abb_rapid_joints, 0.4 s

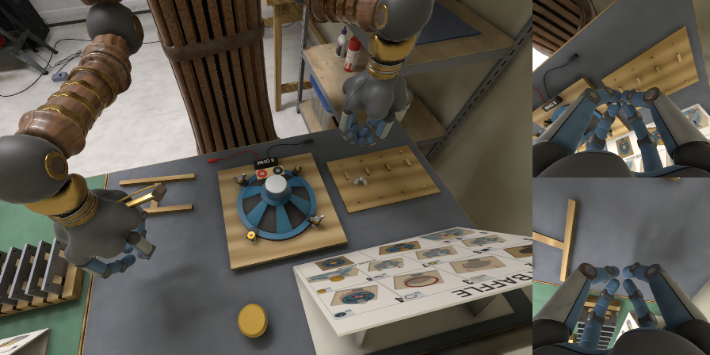R joints 10 8 6 94 -1 -101 24, 585 -380 103, 1 -1 -100, 76 -65 2, 17, tips 0 -18 179, 18 0 179, 0 18 179, -18 0 179. L joints 10 0 -16 108 -1 -107 -81, 531 193 136, 1 1 -100, -4 100 1, 9, tips 0 14 179, 14 0 178, 0 -15 178, -16 0 178. Torso joints 623. Base. Camera 860 -173 621, -53 18 -83, 39 92 -4
T_ROB_R: MoveAbsJ [9.7,8.1,6.3,93.7,-1.3,-100.8,24.4], vmax, fine, tool0;
T_ROB_R: g_MoveTo 16.9;
T_ROB_R: Set_thumb [0.0,-18.3,179.1];
T_ROB_R: Set_index [17.7,-0.3,178.7];
T_ROB_R: Set_middle [-0.1,18.2,178.9];
T_ROB_R: Set_ring [-17.7,-0.4,178.7];
T_ROB_L: MoveAbsJ [10.1,0.1,-16.5,107.6,-0.6,-107.2,-81.2], vmax, fine, tool0;
T_ROB_L: g_MoveTo 9.5;
T_ROB_L: Set_thumb [0.0,14.4,178.6];
T_ROB_L: Set_index [13.7,0.5,178.2];
T_ROB_L: Set_middle [-0.3,-14.7,178.3];
T_ROB_L: Set_ring [-15.6,0.1,178.4];
Set_torso [623.0];
Set_base [0.0,0.0,0.0];

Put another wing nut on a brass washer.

T_ROB_R: Set_index [18.1,-0.3,178.9];
T_ROB_R: Set_middle [-0.1,18.7,178.5];
T_ROB_R: Set_ring [-18.1,-0.4,178.9];
T_ROB_L: MoveAbsJ [3.8,6.2,-21.1,104.7,1.6,-110.3,-69.1], vmax, fine, tool0;
T_ROB_L: g_MoveTo 0.0;
T_ROB_L: Set_thumb [0.0,10.4,176.4];
T_ROB_L: Set_index [8.1,0.4,175.3];
T_ROB_L: Set_middle [-0.1,-9.0,175.2];
T_ROB_L: Set_ring [-9.8,0.3,175.3];
Set_base [0.1,0.1,0.0];
